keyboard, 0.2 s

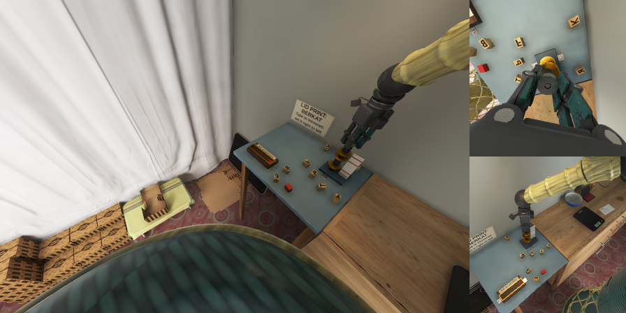R 457 408 455, 0 100 0, 100 0 4, 31. Camera 598, 0 74 68, 100 0 0

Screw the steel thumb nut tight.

> x8
